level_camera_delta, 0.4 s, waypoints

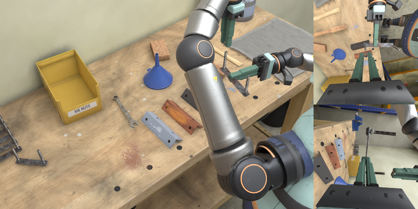R 209 769 862, -92 -1 -39, 0 -100 1, 2. L 182 655 901, 1 100 0, 47 0 -88, 12. Camera 959, -3 71 70, 100 4 0

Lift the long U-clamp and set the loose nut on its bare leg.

R500500500500500500498 L500504501500500500488
